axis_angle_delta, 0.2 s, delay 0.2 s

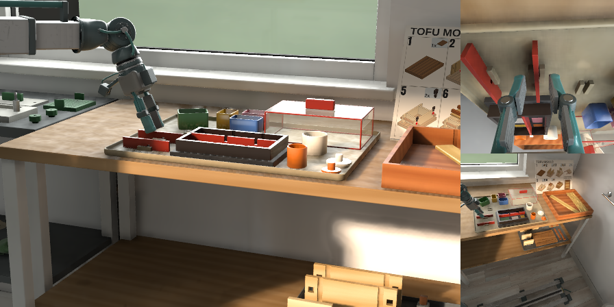R 543 -455 47, 0 -39 -92, 100 1 0, 30. Base. Camera -1052 -1285 467, 90 36 -27, 37 -93 0

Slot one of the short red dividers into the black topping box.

position: 0.0 0.0 -1.1; gripper: 0.0
